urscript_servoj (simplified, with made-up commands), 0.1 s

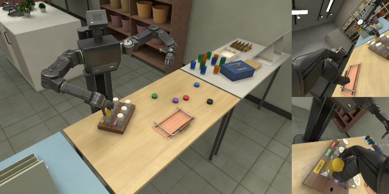R joints 99 38 -109 86 137 -76 -94, 475 -126 111, 0 0 -100, -65 76 0, 37, tips 12 15 104, 21 65 105, 5 64 105, -9 36 47, -18 36 43. L joints 70 113 -68 122 149 -36 -57, 400 358 252, 38 -33 -86, -66 55 -50, 49, tips 13 -8 105, 20 -70 105, 5 -70 105, -8 -34 55, -17 -32 50. Torso joints 657. Base. Camera 1409 -392 970, -68 40 -61, 49 87 2
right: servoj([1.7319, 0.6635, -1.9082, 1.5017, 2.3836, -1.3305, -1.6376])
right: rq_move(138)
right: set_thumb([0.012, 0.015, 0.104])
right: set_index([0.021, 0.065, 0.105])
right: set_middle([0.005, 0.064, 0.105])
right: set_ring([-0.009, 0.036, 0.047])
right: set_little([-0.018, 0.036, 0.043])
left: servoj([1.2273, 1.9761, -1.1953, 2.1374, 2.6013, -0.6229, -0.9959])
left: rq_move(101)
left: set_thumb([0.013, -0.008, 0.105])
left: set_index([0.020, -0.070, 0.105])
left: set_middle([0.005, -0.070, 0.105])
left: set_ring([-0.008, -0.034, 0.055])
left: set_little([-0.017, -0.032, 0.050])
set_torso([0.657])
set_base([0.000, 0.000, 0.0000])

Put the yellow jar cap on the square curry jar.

right: servoj([1.7426, 0.7180, -1.9195, 1.5678, 2.3709, -1.2193, -1.4994])
right: rq_move(184)
right: set_thumb([0.014, 0.036, 0.100])
right: set_index([0.019, 0.055, 0.104])
right: set_middle([0.005, 0.055, 0.103])
right: set_little([-0.018, 0.035, 0.043])
left: servoj([1.2264, 1.9757, -1.1940, 2.1377, 2.6004, -0.6226, -0.9943])
left: set_middle([0.005, -0.071, 0.106])
